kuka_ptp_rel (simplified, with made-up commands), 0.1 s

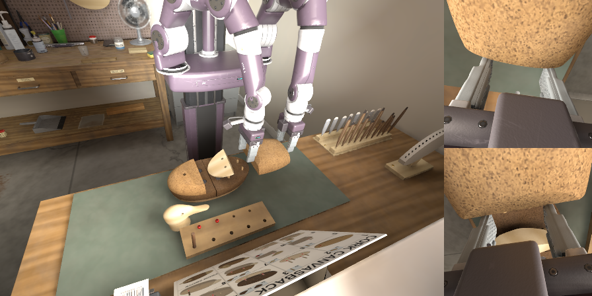R joints -29 31 47 80 -4 24 -55, 389 -12 134, -1 -4 -100, 100 -4 -1, 61. L joints -5 34 36 99 -5 11 -82, 394 162 132, 0 2 -100, -100 4 0, 61. Torso joints 859. Base. Camera 869 -335 644, -69 32 -65, 39 92 4

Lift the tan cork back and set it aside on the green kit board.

R: PTP_REL {A1 -1.98, A2 3.52, A3 -1.23, A4 -3.20, A5 -0.03, A6 0.90, A7 2.01}
R: GRIP(60.4)
L: PTP_REL {A1 2.88, A2 1.85, A3 0.09, A4 -1.17, A5 -0.18, A6 -0.78, A7 -2.70}
L: GRIP(60.2)
